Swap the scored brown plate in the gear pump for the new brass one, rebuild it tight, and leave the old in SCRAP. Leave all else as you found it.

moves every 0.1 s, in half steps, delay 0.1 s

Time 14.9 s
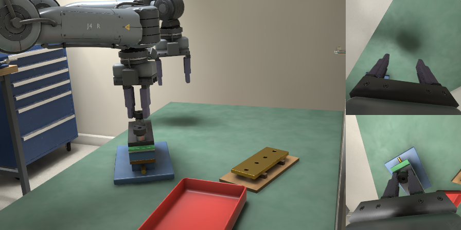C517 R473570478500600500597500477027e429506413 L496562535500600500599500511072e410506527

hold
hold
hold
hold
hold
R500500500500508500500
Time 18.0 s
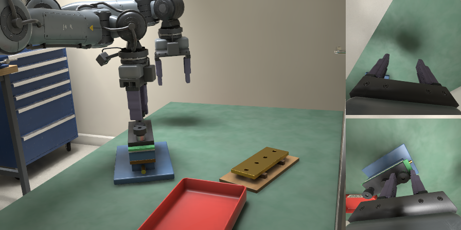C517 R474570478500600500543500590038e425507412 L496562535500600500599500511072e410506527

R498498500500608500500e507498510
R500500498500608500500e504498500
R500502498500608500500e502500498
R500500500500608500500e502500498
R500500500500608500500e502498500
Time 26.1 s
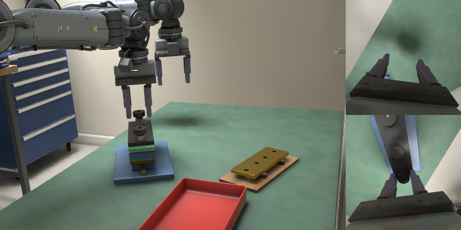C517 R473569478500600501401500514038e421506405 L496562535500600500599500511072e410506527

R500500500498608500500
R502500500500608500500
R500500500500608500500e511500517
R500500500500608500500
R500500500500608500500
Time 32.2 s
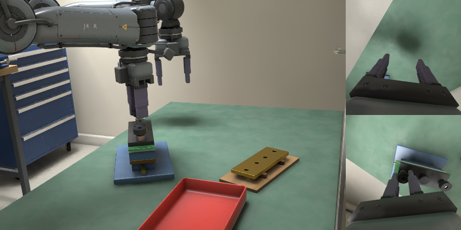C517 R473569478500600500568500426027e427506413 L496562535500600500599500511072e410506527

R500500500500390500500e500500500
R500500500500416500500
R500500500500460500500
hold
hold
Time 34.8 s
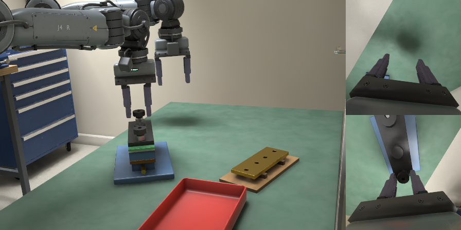C517 R473569478500600501401500514038e421506405 L496562535500600500599500511072e410506527

R502500500498608500500
R502500500498608500500
R500500500500608500500e513500513
R498500500500608500500
R500500502500608500500
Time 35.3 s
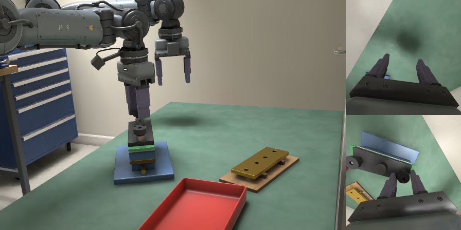C517 R473569478500600500462500592038e424506407 L496562535500600500599500511072e410506527

R502500500500608500500
R500500498500608500500
R500500500498608500500
R500500500498608500500
R502500500500608500500e509500515
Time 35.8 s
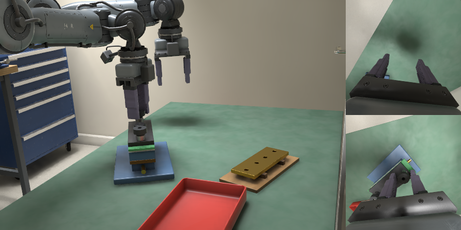C517 R474569478500600500561500580038e427506413 L496562535500600500599500511072e409506527

R498500500500608500500e502500504
R500500498500608500500e500500498
R502500500500608500500e500500498
R500500500500608500500e502500500
R498500500500608500500e500500500
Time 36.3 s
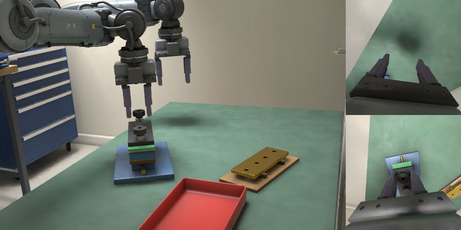C517 R473569478500600500598500478038e428506413 L496562535500600500599500511072e410506527

R500500500500608500500e498500498
R500500500500608500500e500500500
R500500500500602500500e500498504
R500500502500564500500
R500500500
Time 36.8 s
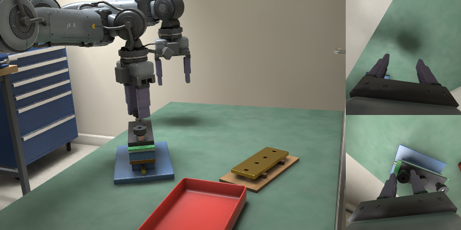C517 R473569479500600500553500415038e427506414 L496562535500600500599500511072e410506527

hold
R500500500500500500500
R500500500500500500462
hold
hold
hold
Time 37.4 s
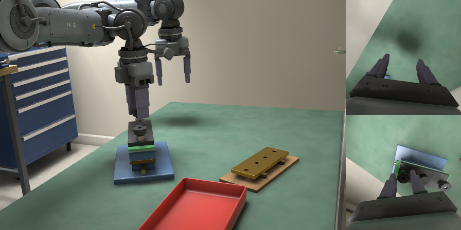C517 R473569478500600500552500415032e427506414 L496562535500600500599500511072e410506527

hold
hold
R500500500500492500500
R500500500500456500500
R500500500500416500500
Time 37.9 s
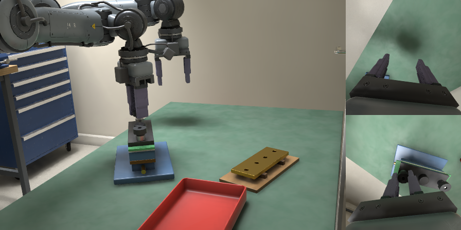C517 R473569478500600500564500423027e427506413 L496562535500600500599500511072e410506527

R500500500500398500500
R500500500500394500500
R500500500500394500500
R500500500500396500500
R500500500500396500500
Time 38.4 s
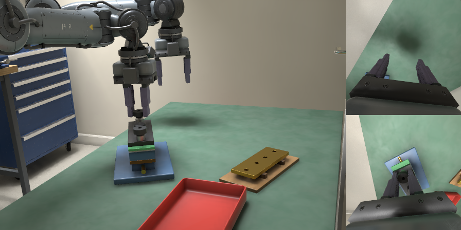C517 R473569478500600500599500512027e424506408 L496562535500600500599500511072e410506527

R500500500500396500500
R500500500500396500500
R500500500500396500500
R500500500500396500500
R500500500500394500500
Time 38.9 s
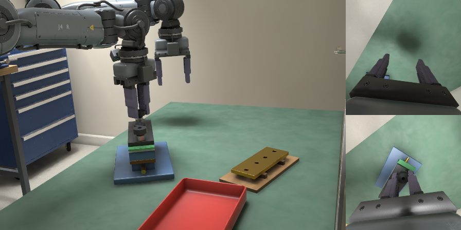C517 R474569478500600500543500590027e422506405 L496562535500600500599500511072e410506527

R500500500500394500500
R500500500500396500500
R500500500500396500500
R500500500500396500500
R500500500500396500500
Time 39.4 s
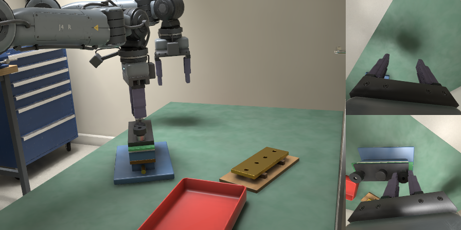C517 R474569478500600500455500589027e421506405 L496562535500600500599500511072e410506527

R500500500500396500500
R500500500500396500500
R500500500500394500500
R500500500500394500500
R500500500500396500500
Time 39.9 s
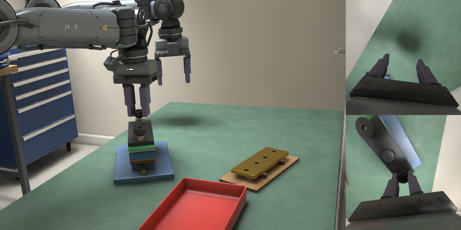C517 R473569478500600500400500500027e422506408 L496562535500600500599500511072e410506527

R500498500500396500500
R500498500500396500500
R500498500500396500500e518500525
R500498500500396500500
R500498500500396500500e509500515
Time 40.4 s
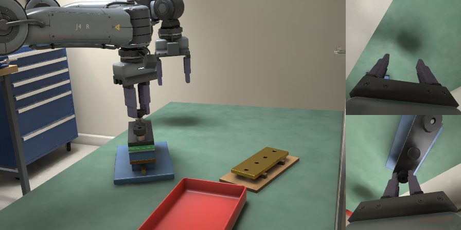C517 R473569478500600500446500416027e426506413 L496562536500600500599500511072e410506527

R500496500500396500500e498500506
R500496500500396500500e496500504
R500496500500394500500e494500504
R500496500500394500500e492500505
R500494500500402500500e494500506
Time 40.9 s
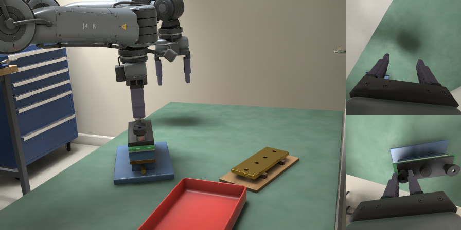C517 R473569478500600500533500406027e426506414 L496562535500600500599500511072e410506527

R500494500500440500500
R500498500500480500500
hold
hold
R508478498500508500500e471500518
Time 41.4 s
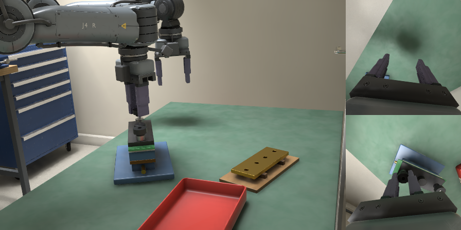C517 R474568478500600500565500424027e426506414 L496562535500600500599500511072e410506527

R520462495500522500500e456498531
R553478487500552500500
R577508479500578500500
R592522476500590498500
R592526476500592498500
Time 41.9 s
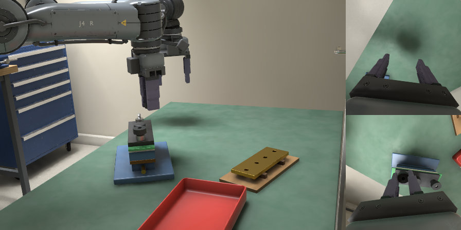C517 R486565475499600500525500403027e428506417 L496562535500600500599500511072e410506527

R592524476500594500500
R594524476500594500500
R592526476500594498500
R588530477500596498500
R575546481500596498500
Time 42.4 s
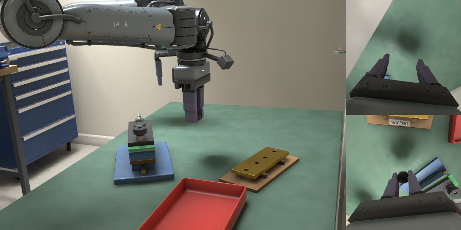C517 R514573468499600501432500427027e443504417 L496562535500600500599500511072e409506527

R557564485498592500500
R531576490498576500500
R512574497500554498500
R502560500500528498500
R498540502
